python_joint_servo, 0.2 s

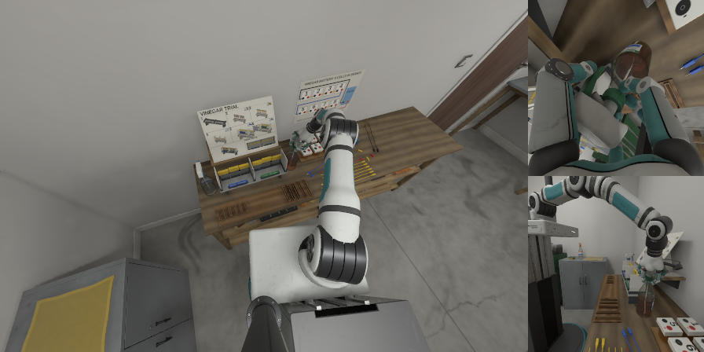R joints 16 76 51 27 63 137, 738 -88 213, 0 41 -91, -97 -21 -10, 53, tips 0 -56 147, 19 -6 146, 12 16 146, -16 23 145, -25 -8 147. Torso joints 963. Base. Head -5 58. Camera 15 179 1066, 52 -5 -85, -9 -100 0
arm.servo_j([0.278, 1.319, 0.885, 0.465, 1.103, 2.383])
arm.gripper.move(0.053)
arm.move_thumb(0.000, -0.056, 0.147)
arm.move_index(0.019, -0.006, 0.146)
arm.move_middle(0.012, 0.016, 0.146)
arm.move_ring(-0.016, 0.023, 0.145)
arm.move_little(-0.025, -0.008, 0.147)
torso.move(0.963)
base.move(0.000, 0.000, 0.000)
head.move(-0.088, 1.016)

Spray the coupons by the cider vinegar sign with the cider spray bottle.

arm.servo_j([0.280, 1.213, 0.965, 0.464, 1.119, 2.396])
arm.gripper.move(0.039)
arm.move_thumb(0.000, -0.047, 0.146)
arm.move_index(0.008, -0.003, 0.140)
arm.move_middle(0.007, 0.007, 0.140)
arm.move_ring(-0.015, 0.017, 0.144)
arm.move_little(-0.010, -0.004, 0.140)
